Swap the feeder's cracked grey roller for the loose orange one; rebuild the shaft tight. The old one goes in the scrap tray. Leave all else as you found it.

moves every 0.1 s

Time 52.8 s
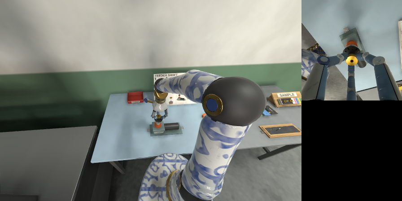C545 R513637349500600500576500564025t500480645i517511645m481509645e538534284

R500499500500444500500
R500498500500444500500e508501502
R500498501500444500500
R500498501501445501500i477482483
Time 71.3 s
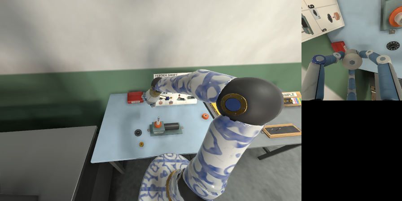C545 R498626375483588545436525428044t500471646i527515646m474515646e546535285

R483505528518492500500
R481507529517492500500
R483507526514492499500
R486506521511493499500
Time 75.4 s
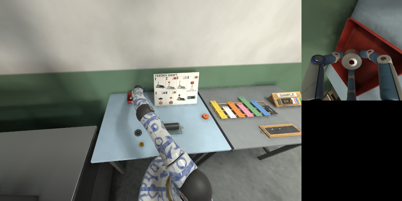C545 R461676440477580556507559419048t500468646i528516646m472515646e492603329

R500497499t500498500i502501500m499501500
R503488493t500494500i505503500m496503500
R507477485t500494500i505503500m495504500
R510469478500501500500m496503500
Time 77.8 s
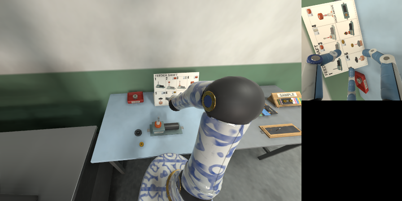C545 R545635385521563575436567462061t500462647i533519646m467519646e538534285

R555511495493517500500
R554513496493517501500
R553516497492516504500
R552518498491516506500
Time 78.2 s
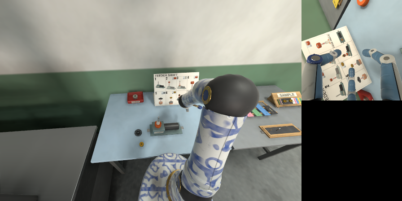C545 R568640383535571561426561471061t500462647i533519646m467519646e541536290

R550518498491515508500
R546518499490513510500
R542518499490511511500
R538519499490510512500
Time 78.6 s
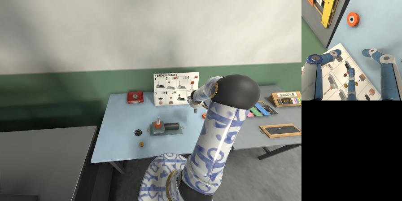C545 R589650381534584541413545480061t500462647i533519646m467519646e551541297

R535519499490509513500
R533519500489509514500
R532519501489509515500
R530519501489508514500
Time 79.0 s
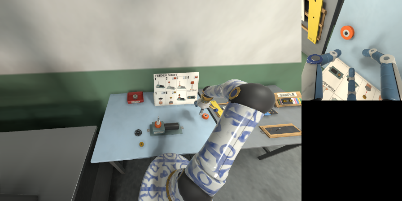C545 R602658381520595523404524487061t500462647i533519646m467519646e571550301

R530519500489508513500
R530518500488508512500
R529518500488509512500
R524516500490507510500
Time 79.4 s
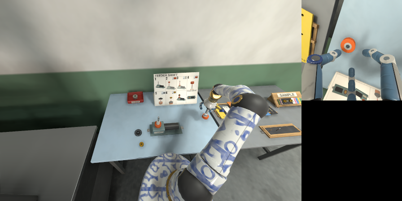C545 R614665381504600505400504497061t500462647i533519646m467519646e585566308

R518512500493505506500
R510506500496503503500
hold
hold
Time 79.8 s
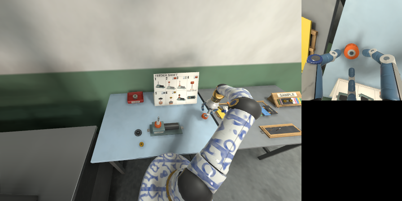C545 R617668380499600500400499500061t500462647i533519646m467519646e589574311

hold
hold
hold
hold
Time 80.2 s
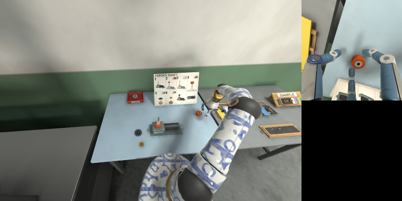C545 R617668381500600500400500500061t500462647i533519646m467519646e589574311

hold
hold
R494505504
R489510507
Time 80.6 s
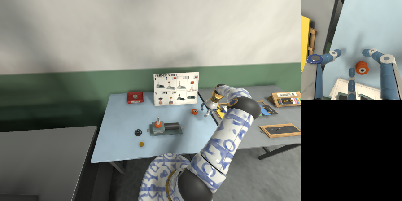C545 R616669382500600500400500500061t500462647i533519646m467519646e588574312

R490508506
hold
R500500500
hold
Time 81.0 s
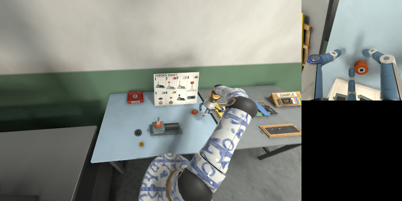C545 R614670383500600500400500500061t500462647i533519646m467519646e588575313

hold
hold
R488500506t500498500i501501500m499501500
R477501514
R469501519
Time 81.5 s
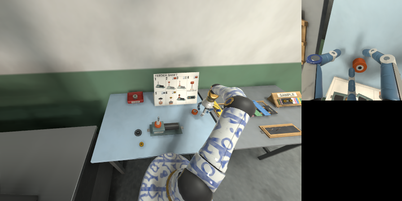C545 R610671385500600500400500500063t500461647i534520646m466519646e586575315

R468503519
R473510515
R482518510
R492519505
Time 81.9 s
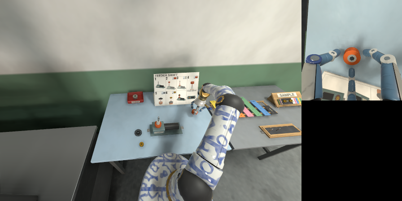C545 R600674391500600500400500500064t500460647i534520646m466520646e581578321

R498516501
R500509500
hold
hold
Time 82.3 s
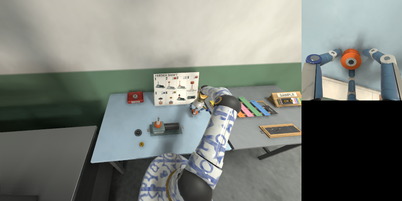C545 R599679392500600500400500500064t500460647i534520646m466520646e581580322

hold
Rt500505500i496497500m505497500
Rt500511500i491495500m509495500
Rt500512500i490494500m510494500
Rt500502500i499500500m501499500
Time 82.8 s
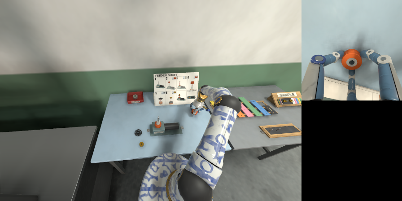C545 R599679392500600500400500500046t500469647i527516646m473515647e581580322

Rt500503498i496498498m505497498
Rt500508496i489493495m512493495
Rt500518494i479487491m522487491
Ri480488492m520488491
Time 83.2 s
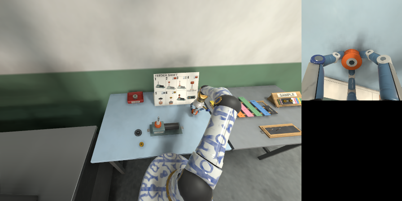C545 R599679392500600500400500500043t500470646i526514645m475514646e581580322

R500494500m519489492
R500484500500499500500i481490492
R500472500500496500500
R500460500500492500500
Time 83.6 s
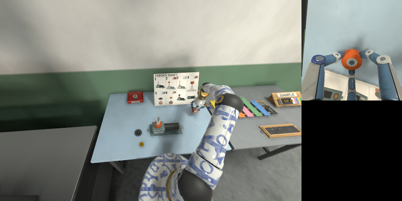C545 R598671392500600500400500496043t500471646i526515645m475515646e581577320

R500452500500488500500
R500448500500487500500
R499447499500486500500
R498446499500486500500
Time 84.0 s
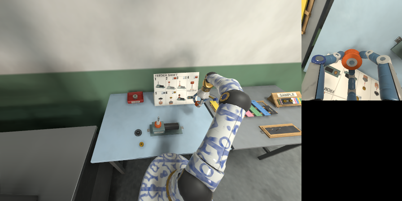C545 R598650392500600501403501477043t500471646i525515645m475515646e579569316

R493447496499486500500
R485450493499485501500
R475458488499485501500
R465468483500487500500
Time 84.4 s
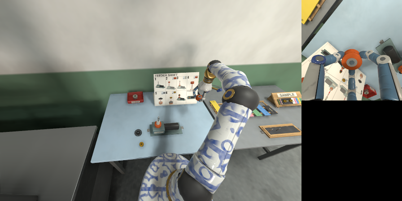C545 R591631388500600500410500457043t500471646i525515645m475515646e575560310

R457479479500489500500
R453489477499491500500
R452496476499492501500
R452499476499493501500e485479479
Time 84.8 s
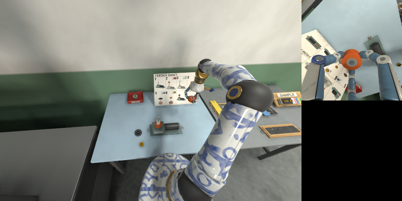C545 R574626380501600500415501447043t500471646i525515645m475515646e567548300

R451500476500493501500
R451501476500493501500
R451501476499493501500
R451500476499493501500
